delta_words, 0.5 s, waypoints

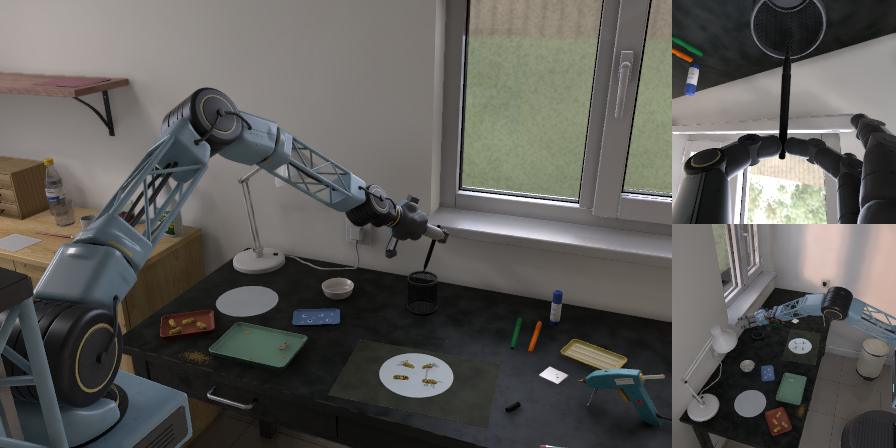R 246 646 1519, 68 50 54, -60 -4 80, 3, tips 0 -15 158, 30 95 176, 0 11 160, -30 95 176. Camera 865, -1 37 93, 100 3 0

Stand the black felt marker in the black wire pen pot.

R left 5 down 63 near 5 close 3t500506497i500501500m500491495r500500500
